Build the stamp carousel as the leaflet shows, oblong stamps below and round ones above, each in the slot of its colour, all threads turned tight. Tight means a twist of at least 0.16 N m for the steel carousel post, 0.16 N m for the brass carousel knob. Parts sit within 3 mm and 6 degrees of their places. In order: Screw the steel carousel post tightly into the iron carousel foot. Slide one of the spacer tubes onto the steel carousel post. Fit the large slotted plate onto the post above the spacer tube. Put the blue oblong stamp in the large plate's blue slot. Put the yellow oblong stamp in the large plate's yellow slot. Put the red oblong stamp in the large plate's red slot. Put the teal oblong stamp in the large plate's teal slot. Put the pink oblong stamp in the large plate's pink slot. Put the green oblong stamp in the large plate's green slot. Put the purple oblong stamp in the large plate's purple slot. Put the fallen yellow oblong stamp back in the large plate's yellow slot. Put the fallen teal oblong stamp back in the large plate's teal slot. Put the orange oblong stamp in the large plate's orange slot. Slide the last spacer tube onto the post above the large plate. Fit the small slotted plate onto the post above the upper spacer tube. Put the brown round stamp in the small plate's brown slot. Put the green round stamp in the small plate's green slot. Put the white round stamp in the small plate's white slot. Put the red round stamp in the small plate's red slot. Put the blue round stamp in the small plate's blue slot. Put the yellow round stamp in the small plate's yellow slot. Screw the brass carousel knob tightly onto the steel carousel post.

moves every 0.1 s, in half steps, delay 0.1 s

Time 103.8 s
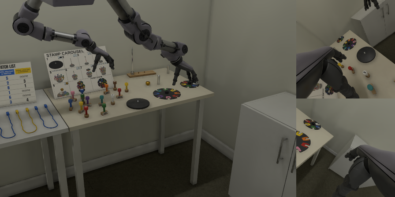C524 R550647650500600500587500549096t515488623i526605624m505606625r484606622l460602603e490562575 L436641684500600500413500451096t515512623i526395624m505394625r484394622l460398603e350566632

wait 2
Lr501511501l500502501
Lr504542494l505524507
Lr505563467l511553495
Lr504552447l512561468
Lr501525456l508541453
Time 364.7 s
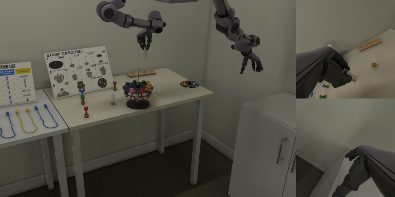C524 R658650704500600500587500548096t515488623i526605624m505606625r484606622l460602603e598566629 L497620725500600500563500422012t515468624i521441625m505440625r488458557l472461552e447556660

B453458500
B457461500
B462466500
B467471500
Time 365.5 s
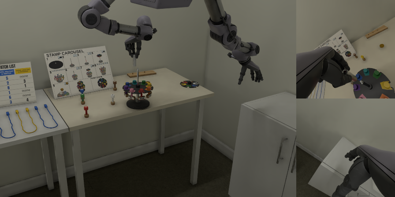C524 R644651663500600500587500548096t515488623i526605624m505606625r484606622l460602603e583566588 L483620684500600500563500422012t515468624i521441625m505440625r488458557l472461552e432556619

hold
hold
hold
hold
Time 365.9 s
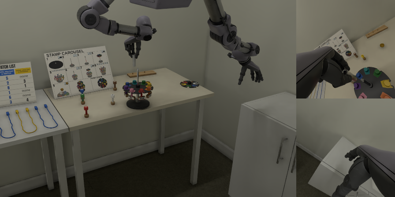C524 R643650662500600500587500548096t515488623i526605624m505606625r484606622l460602603e583566587 L483620683500600500563500422012t515468624i521441625m505440625r488458557l472461552e432556618

hold
L518504503503500498500
L533508503507500496500
L530514502507500496500
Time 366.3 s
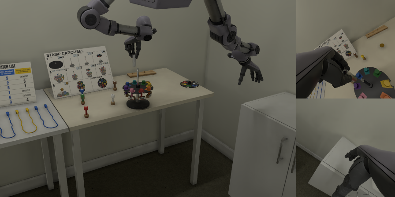C524 R643650662500600500587500548096t515488623i526605624m505606625r484606622l460602603e583566587 L484620683501600501563500422012t515468624i521441625m505440625r488458557l472461552e433557617

L513518501
L501520502
L500520500
L500522500
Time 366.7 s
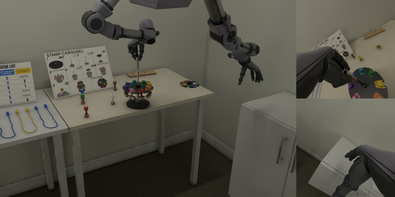C524 R643650662500600500587500548096t515488623i526605624m505606625r484606622l460602603e583566586 L488624683502600504563501422012t515468624i521441625m505440625r488458557l472461552e438561614

L500528500
L500542500
L499556498t499493498i500502499m500504498
L500562500
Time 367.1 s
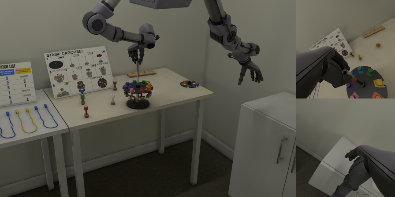C524 R643650662500600500587500548096t515488623i526605624m505606625r484606622l460602603e583566586 L488629684502600504563502422012t515468624i521441625m505440625r488458557l472461552e440562614

L500562500
L500554500
L500548500
L500536500
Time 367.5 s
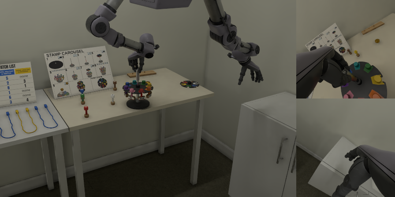C524 R643650662500600500587500548096t515488623i526605624m505606625r484606622l460602603e583566586 L488644683502600504563502422012t514468624i521441625m505440625r488458557l472461552e443565615

L500524500t501495499m500503499
L500512500t500498500i500501500m500501500
Lt500501500i500499500m500499500
hold
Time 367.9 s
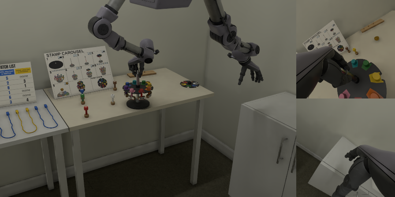C524 R643650662500600500587500548096t515488623i526605624m505606625r484606622l460602603e583566586 L488649683502600504563502422013t515468625i521441625m505439625r488458557l472461552e445567615

Lt500501500i500499500m500499500
Lt500501500i500498500m500499500
Lt500503500i500497500m500497500
Lt500506500i501492500m500493500r500501503l500501502
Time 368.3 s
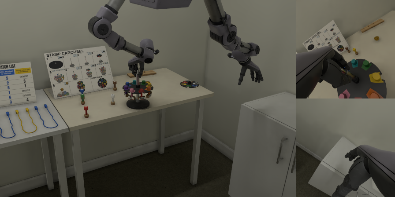C524 R643650662500600500587500548096t515488623i526605624m505606625r484606622l460602603e583566586 L488649683502600504563501422016t514470625i522440625m505438626r488458557l472461552e445567615

Lt500506500i501492501m500493500r500501505l500501504
Lr500501505l500501505
Li500497500r500501505l500501505
Lt501501500r500501505l500501504
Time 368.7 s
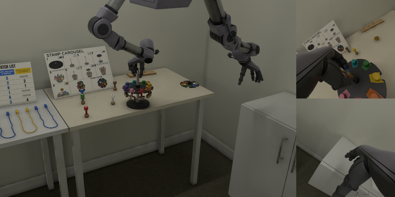C524 R643650662500600500587500548096t515488623i526605624m505606625r484606622l460602603e583566586 L488649683502600504563501422029t514476625i522432626m505431626r488459561l473462555e445567615

hold
Li500499500
hold
hold
L500476500
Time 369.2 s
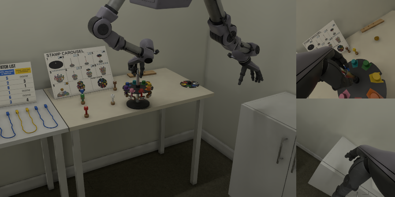C524 R643650662500600500587500548096t515488623i526605624m505606625r484606622l460602603e583566586 L488649683502600504563501422031t515476625i523430625m505430626r489460566l473463559e445567615

L500448500
L501424502500502500500
L507422503500508500500t500501500i500499500m500499500
L518458505500520500500t500502500i500498500m500498500
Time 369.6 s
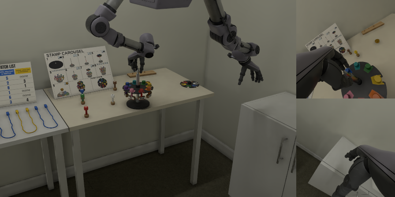C524 R643650662500600500587500548096t515488623i526605624m505606625r484606622l460602603e583566586 L488639684503600504563501422031t515476625i523430625m505430626r489460566l473463559e442564614

L527498509501532502500
L533522510501538502500
L534526512500540500500
L532528513500540500500
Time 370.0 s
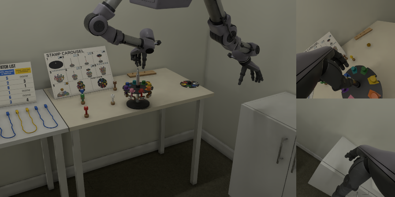C524 R643650662500600500587500548096t515488623i526605624m505606625r484606622l460602603e583566586 L493636685502600504546502411035t515478625i523428625m505428626r489460566l473463559e441563614

L531526511500538500500
L533526510500540500500
L534526512500540500500
L532526513500540500500
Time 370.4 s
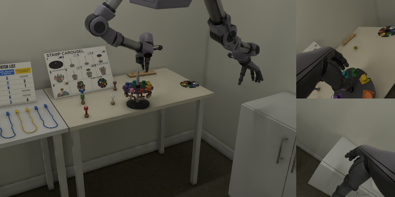C524 R643650662500600500587500548096t515488623i526605624m505606625r484606622l460602603e583566586 L500642687503600503518502402035t515478625i523428625m505428626r489460566l473463559e441565617

L532526513500538500500
L531526511500538500500
L534524512500540500500
L531526511500540500500
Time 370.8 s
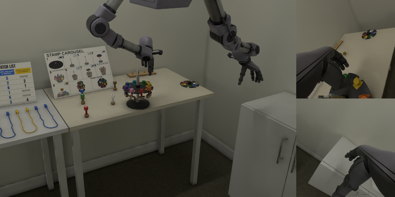C524 R643650662500600500587500548096t515488623i526605624m505606625r484606622l460602603e583566586 L507648690503600502488502401035t515478625i523428625m505428626r489460566l473463559e442566622

L531526511500538500500
L534524512500538500500
L534526512500540500500
L532524513500538500500
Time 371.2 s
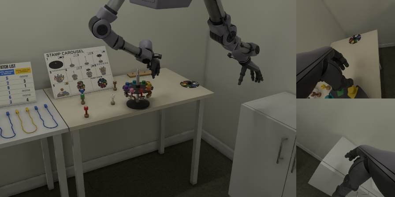C524 R643650662500600500587500548096t515488623i526605624m505606625r484606622l460602603e583566586 L514653692502600501460502408035t515478625i523428625m505428626r489460566l473463559e444569627

L532526513501538502500
L534526512501538502500
L533526510500540500500
L531526511500540500500
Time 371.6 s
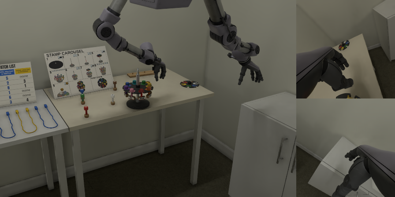C524 R643650662500600500587500548096t515488623i526605624m505606625r484606622l460602603e583566586 L520658695502600501439502421035t515478625i523428625m505428626r489460566l473463559e448573633

L532524513500540500500
L534524512501538502500
L534524512501540502500
L533526510498540501500
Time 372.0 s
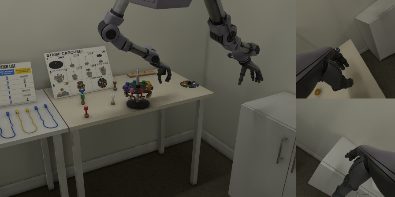C524 R643650662500600500587500548096t515488623i526605624m505606625r484606622l460602603e583566586 L528664698502600501417502445035t515478625i523428625m505428626r489460566l473463559e453576640

L531526511498540501500
L532526513499540503500
L534526512501540502500
L533526510500540500500
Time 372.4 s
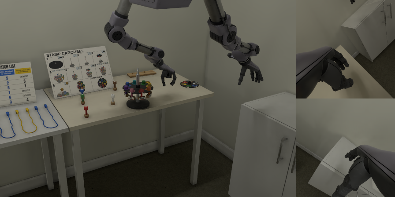C524 R643650662500600500587500548096t515488623i526605624m505606625r484606622l460602603e583566586 L534670700501600500405501468035t515478625i523428625m505428626r489460566l473463559e460579649

L533526510500540500500
L532524513500540500500
L532524513499538503500
L528520511499532503500
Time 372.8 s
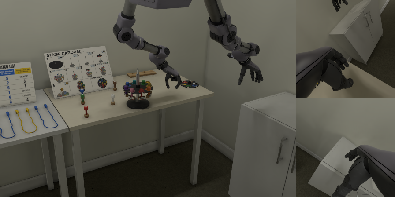C524 R643650662500600500587500548096t515488623i526605624m505606625r484606622l460602603e583566586 L542676702501600500400501501035t515478625i523428625m505428626r489460566l473463559e471581658

L520514506500524500500
L508508502500514500500
hold
L500500500
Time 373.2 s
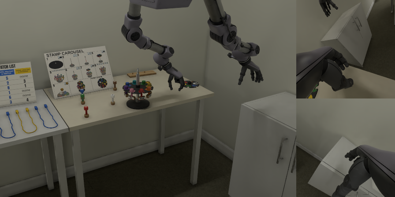C524 R643650662500600500587500548096t515488623i526605624m505606625r484606622l460602603e583566586 L546679704500600500402500519035t515478625i523428625m505428626r489460566l473463559e480582663

hold
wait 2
B503502500
B509507500
B519513500
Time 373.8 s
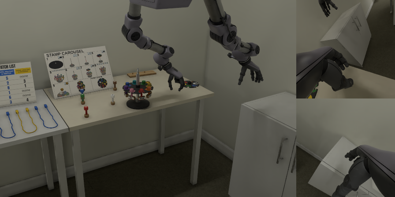C524 R643651662500600500587500548096t515488623i526605624m505606625r484606622l460602603e583566587 L546679704500600500402500519035t515478625i523428625m505428626r489460566l473463559e481582664

B528520500
B537526500
B544531500
B549534500
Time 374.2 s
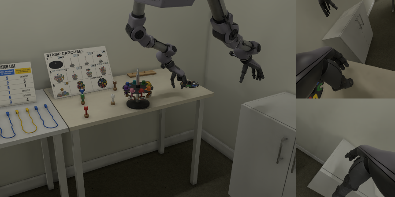C524 R649651674500600500587500548096t515488623i526605624m505606625r484606622l460602603e589566599 L552679716500600500402500519035t515478625i523428625m505428626r489460566l473463559e486582676

B552537500
B554538500
B555539500
B552536500
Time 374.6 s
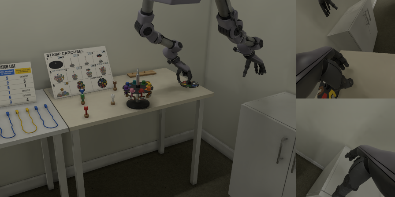C524 R661651698500600500587500548096t515488623i526605624m505606625r484606622l460602603e601566623 L564679741500600500402500519035t515478625i523428625m505428626r489460566l473463559e498582700

B548534500
B542530500
B535524500
B525517500
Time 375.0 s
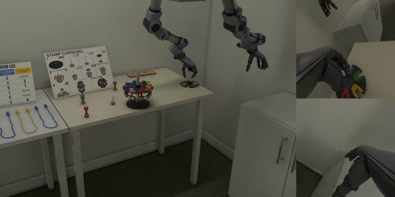C524 R672650722500600500587500548096t515488623i526605624m505606625r484606622l460602603e612566646 L575679764500600500402500519035t515478625i523428625m505428626r489460566l473463559e509582723

B516511500
hold
hold
L500502496
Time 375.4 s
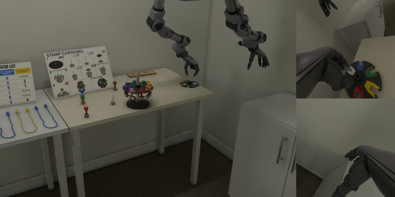C524 R677650730500600500587500548096t515488623i526605624m505606625r484606622l460602603e616566655 L580679773500600500402500519035t515478625i523428625m505428626r489460566l473463559e514582732

hold
hold
hold
hold
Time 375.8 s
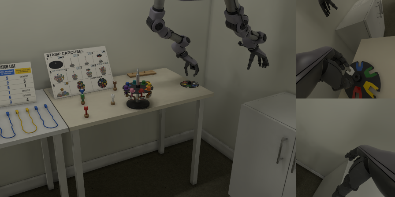C524 R676650729500600500587500548096t515488623i526605624m505606625r484606622l460602603e616566654 L579679772500600500402500519035t515478625i523428625m505428626r489460566l473463559e513582731

L497520495500502500500
L494542490500504500500
L495550489500506500500
L495548492500506500500
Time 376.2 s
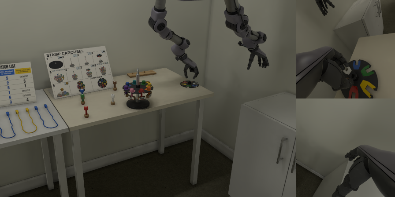C524 R676650729500600500587500548096t515488623i526605624m505606625r484606622l460602603e616566654 L578685770500600500402500521035t515478625i523428625m505428626r489460566l473463559e517582731

L497540495
L498532497
hold
L500504500
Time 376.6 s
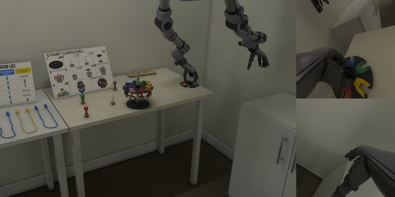C524 R676650729500600500587500548096t515488623i526605624m505606625r484606622l460602603e616566654 L578693769500600500403500523035t515478625i523428625m505428626r489460566l473463559e526582735

hold
Lt500497500i500502500m500503500
Lt500494500i500505500m500506500
Lt500494500
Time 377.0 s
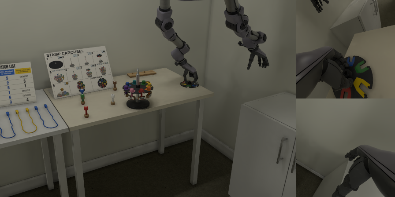C524 R676650729500600500587500548096t515488623i526605624m505606625r484606622l460602603e616566654 L578693769500600500403500523033t515477625i523429625m505430626r489460566l473463559e527582735

Lt500495500i500505500m500506500
Lt500495500i500505500m500506500
Lt500495500i500505500m500506500
Lt500500499i500505500m500501499
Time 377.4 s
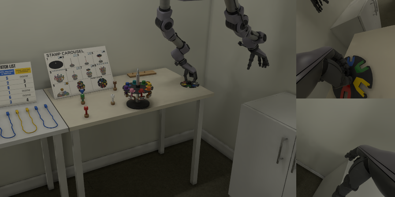C524 R676650729500600500587500548096t515488623i526605624m505606625r484606622l460602603e616566654 L578693769500600500403500523021t515471625i522435625m505436626r489460566l473463559e527582735

Li499505500
Lt500494498i500502499m500504498
Lt501488498i500502499m500506499r500500498l500500498
Lt501489498i500500499m500505499r500500497
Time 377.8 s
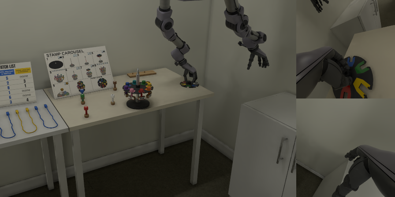C524 R676650729500600500587500548096t515488623i526605624m505606625r484606622l460602603e616566654 L578693769500600500403500523019t515472624i522438625m505438625r489460566l473463559e527582735

Lt501490498i500502499l500500497
Li500504499m500506498r500500497
Lr500500497l500500498
Lt500490498l500500498
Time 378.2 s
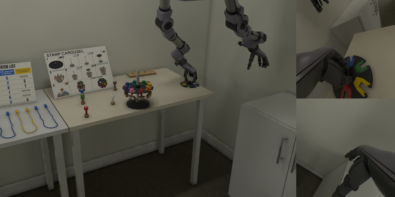C524 R676650729500600500587500548096t515488623i526605624m505606625r484606622l460602603e616566654 L578693769500600500403500523018t515470624i522437625m505438626r489460562l473463556e527582735

Lr500500497l500500498
Ll500500498
L500502500t501489497m500507497r500499497l500499498
Ll500499498
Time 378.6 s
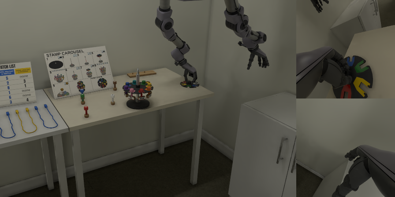C524 R676650729500600500587500548096t515488623i526605624m505606625r484606622l460602603e616566654 L578693769500600500403500523018t515470625i522437625m505438626r489460559l473463554e527582735

L499502498i500505499r500499498
Lt501487496i500505498r500499498l500499499
Lm500507497r500499499l500499499
Lr500499499
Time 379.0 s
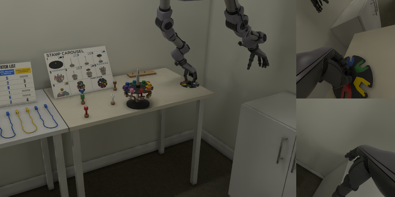C524 R676650730500600500587500548096t515488623i526605624m505606625r484606622l460602603e616566654 L578693769500600500403500523017t515470624i522438625m505438626r488458556l473461552e527582735

L500488500t501489497l500499499
L500464500t501490497i500504499
L490448499500492500500t500491498
L479446497500480500500m500506498
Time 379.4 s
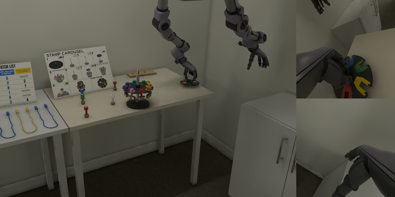C524 R676650729500600500587500548096t515488623i526605624m505606625r484606622l460602603e616566654 L578688769500600500403500523018t516470624i522437625m505438625r488458556l472460551e522582733

L470448493500468500500
L467450493499464498500i500503500
L464450492499462498500t501491498r500500501
L464450492500460500500
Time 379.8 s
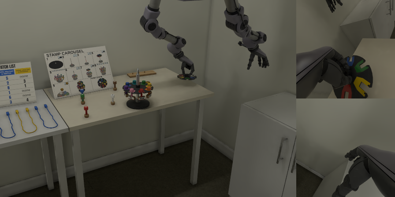C524 R676650729500600500587500548096t515488623i526605624m505606625r484606622l460602603e616566654 L571677768500600500400500500018t515470625i522437625m505438626r488458556l472460551e503581725

L466452491502460499500l500500501
L465452494502460499500
L462452493500460500500
L465454494500462500500
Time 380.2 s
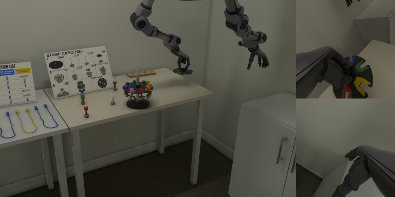C524 R676650729500600500587500549096t515488623i526605624m505606625r484606622l460602603e616566654 L563666767500600500404500471018t515470625i522437626m505438626r488457557l472460552e489577717

L467452493500462500500
L464452492500460500500
L462452493502460499500
L464454492502462499500
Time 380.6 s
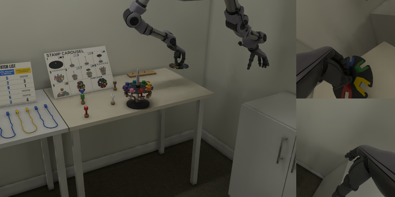C524 R676650729500600500587500549096t515488623i526605624m505606625r484606622l460602603e616566654 L556656765500600500416500445018t515470625i522437626m505438626r488457557l472460552e479571710

L464454492500462500500
L465454494500462500500
L463452495500460500500
L462452493500460500500t500492498
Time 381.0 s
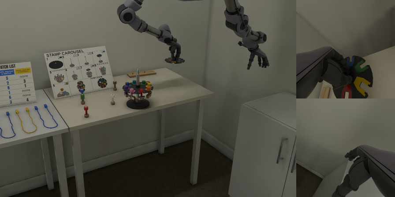C524 R676650729500600500587500549096t515488623i526605624m505606625r484606622l460602603e616566654 L548645764500600500435500424018t516471625i522437626m505438626r488457557l472460552e470565706

L462452493500462500500
L464452492500462500500
L465452494500462500500
L465452494500460500500
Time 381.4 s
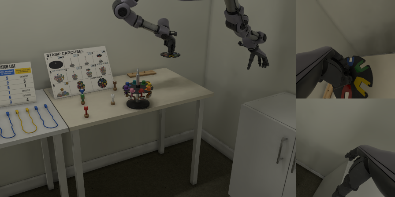C524 R676650730500600500587500549096t515488623i526605624m505606625r484606622l460602603e616566654 L540635762500600500459500409018t515471625i522437626m505438626r488457557l472460552e464558703

L465452494500462500500
L464452492500462500500
L467458493498466501500
L473466496498472501500
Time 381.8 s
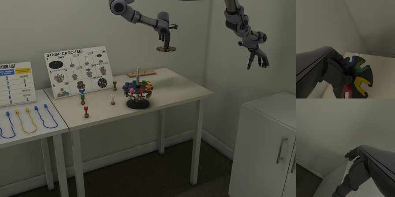C524 R676650729500600500587500549096t515488623i526605624m505606625r484606622l460602603e616566654 L533624761501600500487500401018t515471625i522437626m505438626r488457557l472460552e459552702

L485478498501482502500
L492492498501492502500
hold
L500500500
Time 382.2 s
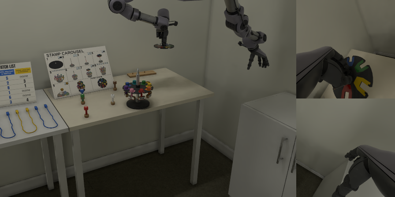C524 R676650729500600500587500548096t515488623i526605624m505606625r484606622l460602603e616566654 L530621760500600500498500400018t515471625i522437626m505438626r488457557l472460552e457550701

hold
B498499500
B492496500
B483492500
